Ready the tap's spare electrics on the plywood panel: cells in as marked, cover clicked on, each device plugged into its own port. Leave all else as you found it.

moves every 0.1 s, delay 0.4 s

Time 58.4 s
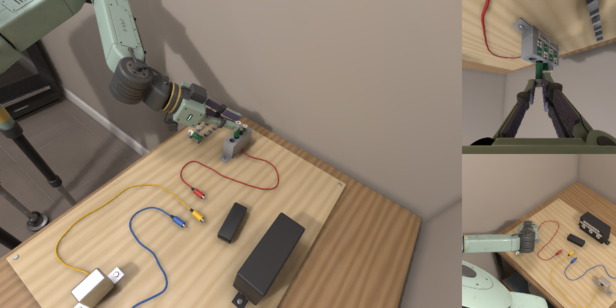C550 R509609368585550514483500599013e416558437

R500505500
R500504500
R500505500
R499505500
R499505500
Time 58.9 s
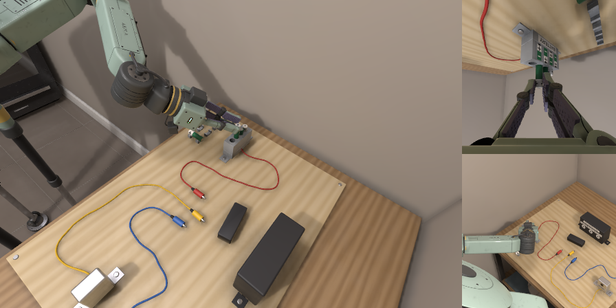C550 R509612368585550514483500599013e416559437

R500505500
R500504500500500500510
R500501500500500500507
hold
R500500500
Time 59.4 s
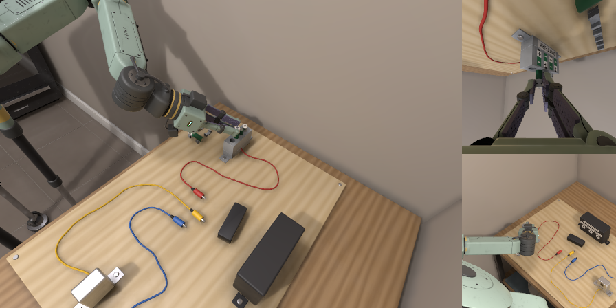C550 R509615369585550514483500599013e417561438

hold
hold
hold
R497488499
R494477499497498501500
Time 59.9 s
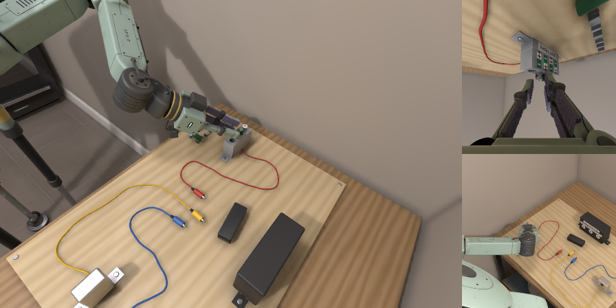C550 R509615369585550514483500599020e417561438

R491477500486490506500
R490484501475481511503
R491494501470474515500
R492502501469469516500
R492505501470465516500
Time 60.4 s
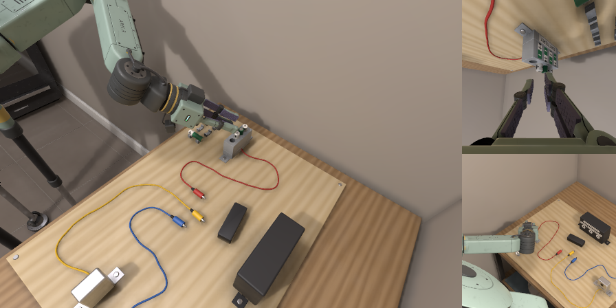C550 R507608368582555515477508597020e415558438

R492505502474463515500
R491506502478461516500
R492506501481459516500
R493506501485458515500
R492506501488457516500e516493482
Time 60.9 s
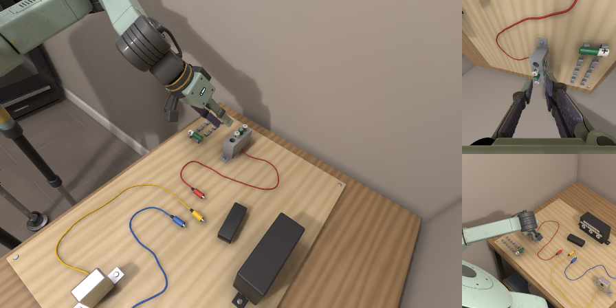C550 R502607369552584517423537552023e421563435

R492507502493457515500e515488480
R492506502496455515500e514483478
R493507501500458515500e513486478
R493509502502462513500
R494517502503474509500
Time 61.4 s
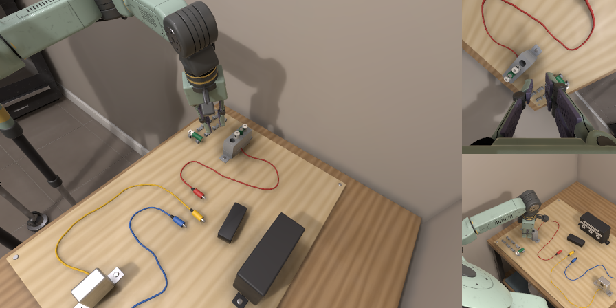C550 R497611370510598518406515470023e430562425

R495523503503485506500
R497520502502494502500e502505500
R498513501500498500500e499499501
R499506501e498499502
Re499499501
